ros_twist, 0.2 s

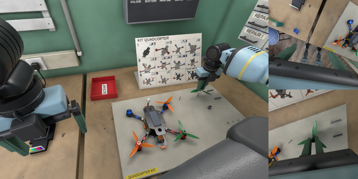R 478 -583 902, 0 0 -100, -27 -96 0, 14. L 360 68 1097, 0 0 -100, 0 -100 0, 110. Base. Head -25 43. Camera 163 -35 1370, 66 -31 -68, -42 -91 0

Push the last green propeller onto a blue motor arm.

right_twist: {linear: {x: 0.019, y: 0.156, z: 0.159}, angular: {x: 0.02, y: 0.03, z: -0.38}}
right_gripper: {position: 0.000}
left_twist: {linear: {x: 0.000, y: 0.000, z: 0.000}, angular: {x: 0.00, y: 0.00, z: 0.00}}
left_gripper: {position: 0.110}
cmd_vel: {linear: {x: 0.000, y: 0.000}, angular: {z: 0.00}}
head: {pan: 0.00, tilt: 0.00}
